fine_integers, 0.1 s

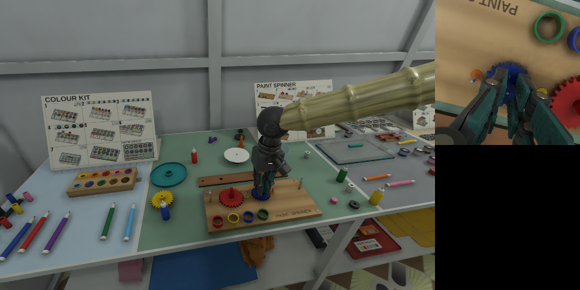R 544 -258 856, 0 0 -100, 4 100 0, 13. Base. Camera 137 -19 1305, 82 -18 -54, -21 -98 0
54351,-25780,85561,-698,-31377,-69,1288,0,0,0

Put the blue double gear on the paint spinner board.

54364,-25818,85397,-693,-31378,-14,3570,11,1,3
